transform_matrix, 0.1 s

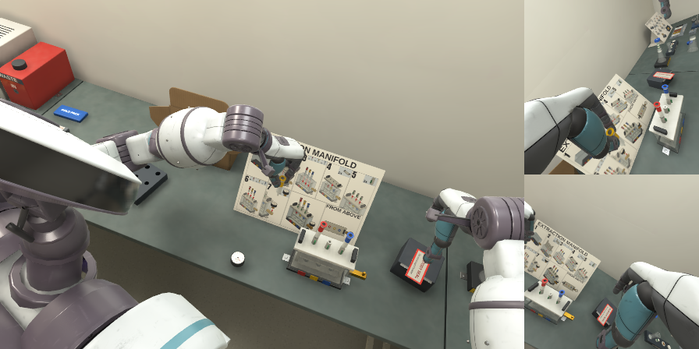R 636 -404 417, 0 -1 -100, 95 31 0, 59, tips 22 3 153, 21 113 155, 9 54 93. L 618 -35 314, 4 -2 -100, -95 31 -5, 0, tips 22 -43 153, 24 -70 155, 9 -56 79. Camera 39 -313 1063, 56 33 -76, 61 -78 11
right matrix: -0.307 0.952 -0.003 0.636 0.952 0.307 -0.006 -0.404 -0.005 -0.004 -1.000 0.417; gripper: 0.059; thumb: 0.022 0.003 0.153; index: 0.021 0.113 0.155; middle: 0.009 0.054 0.093
left matrix: -0.310 -0.950 0.044 0.618 -0.951 0.309 -0.022 -0.035 0.008 -0.048 -0.999 0.314; gripper: 0.000; thumb: 0.022 -0.043 0.153; index: 0.024 -0.070 0.155; middle: 0.009 -0.056 0.079

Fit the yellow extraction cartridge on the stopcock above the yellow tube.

right matrix: -0.308 0.952 -0.003 0.636 0.952 0.308 -0.004 -0.404 -0.003 -0.004 -1.000 0.417; middle: 0.009 0.054 0.092
left matrix: -0.285 -0.957 0.052 0.625 -0.959 0.284 -0.024 -0.085 0.008 -0.057 -0.998 0.325; thumb: 0.023 -0.056 0.149; index: 0.027 -0.057 0.151
